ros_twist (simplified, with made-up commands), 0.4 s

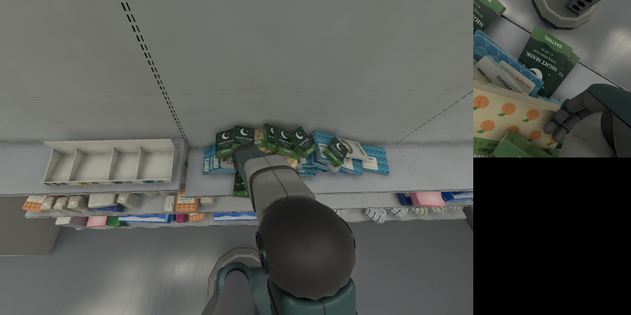R -30 616 214, 10 86 -50, -27 -46 -85, 36, tips 15 22 124, 21 72 125, 4 72 125. Base. Head 90 62. Camera -60 238 890, 0 47 -88, 100 0 0

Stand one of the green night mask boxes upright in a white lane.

twist: {linear: {x: -0.001, y: 0.005, z: -0.004}, angular: {x: 0.00, y: 0.00, z: 0.02}}
gripper: {position: 0.036}
thumb: {thumb_x: 0.000, thumb_y: 0.000, thumb_z: 0.000}
index: {index_x: 0.000, index_y: 0.000, index_z: 0.000}
middle: {middle_x: 0.000, middle_y: 0.000, middle_z: 0.000}
cmd_vel: {linear: {x: 0.000, y: 0.000}, angular: {z: 0.000}}
head: {pan: 0.00, tilt: 0.00}
